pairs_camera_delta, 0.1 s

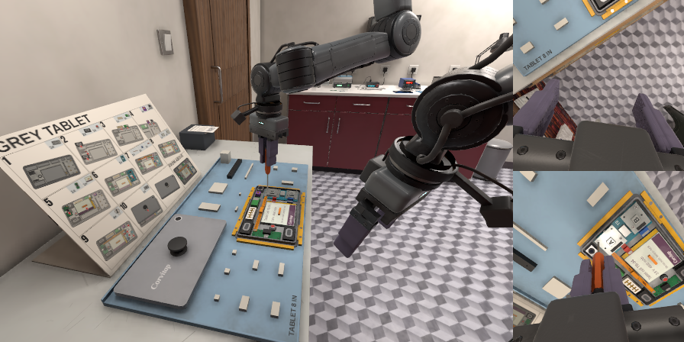R 32 -32 658, 1 88 47, 69 33 -64, 15. L 170 92 372, -15 74 65, 82 -28 50, 94. Base. Camera 395, -1 -88 -47

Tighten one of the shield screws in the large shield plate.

R: position x=+0 y=-1 z=-1 rotation rx=+0.0 ry=-3.1 rz=-1.6 grip=-3 | L: position x=+0 y=+0 z=+0 | base forward=+0 left=+0 turn_left=+0.0
